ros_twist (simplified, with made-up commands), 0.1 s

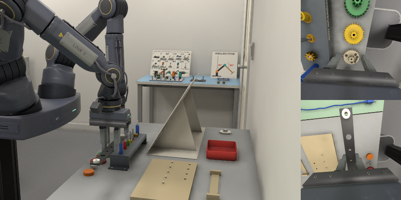R 449 -272 901, 0 0 -100, -100 0 0, 27. L 344 100 794, 0 0 -100, -100 0 0, 67. Base. Camera 782 -1205 1257, -22 95 -21, 97 22 1

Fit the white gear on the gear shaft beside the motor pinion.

right_twist: {linear: {x: 0.000, y: 0.000, z: 0.000}, angular: {x: 0.00, y: 0.00, z: 0.00}}
right_gripper: {position: 0.000}
left_twist: {linear: {x: -0.001, y: 0.000, z: 0.090}, angular: {x: 0.00, y: 0.00, z: 0.00}}
left_gripper: {position: 0.067}
cmd_vel: {linear: {x: 0.000, y: 0.000}, angular: {z: 0.00}}
